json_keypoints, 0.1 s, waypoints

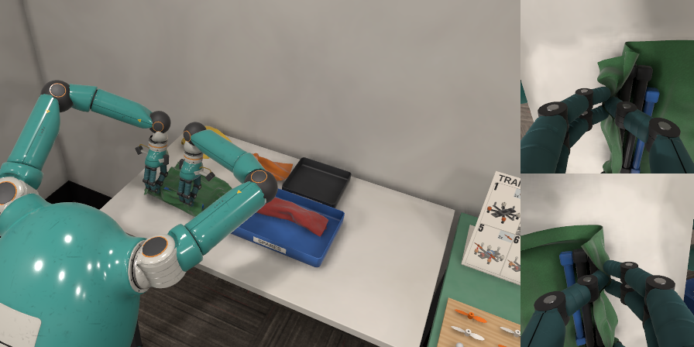R 459 -89 60, -23 0 -97, -97 9 23, 0, tips 0 -7 146, 12 4 147, -12 3 147. L 465 43 56, -23 0 -97, 97 -9 -22, 0, tips 0 6 145, 12 -5 146, -12 -5 146. Base. Camera -546 -745 1163, 71 29 -64, 42 -91 5
{"right": {"points": [486.9, -88.9, 177.1, 468.6, -90.3, 58.0, 449.3, -88.4, 62.7], "thumb": [0.0, -6.6, 145.6], "index": [11.5, 4.0, 146.8], "middle": [-11.5, 3.5, 146.5]}, "left": {"points": [492.3, 43.6, 172.5, 475.0, 42.2, 53.3, 455.6, 44.1, 57.8], "thumb": [0.0, 6.1, 145.3], "index": [11.5, -4.7, 146.5], "middle": [-11.5, -5.0, 146.3]}, "base": [0.0, 0.0, 0.000]}

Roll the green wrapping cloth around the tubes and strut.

{"right": {"points": [509.5, -89.8, 171.3, 478.1, -90.9, 55.0, 459.3, -89.0, 61.8], "thumb": [0.0, 20.2, 128.8], "index": [11.5, -16.7, 135.0], "middle": [-11.5, -16.2, 134.9]}, "left": {"points": [514.8, 43.1, 166.3, 483.2, 41.5, 50.1, 464.4, 43.3, 56.9], "thumb": [0.0, -19.6, 129.3], "index": [11.5, 15.3, 135.7], "middle": [-11.5, 15.4, 135.8]}, "base": [0.0, -0.2, 0.000]}
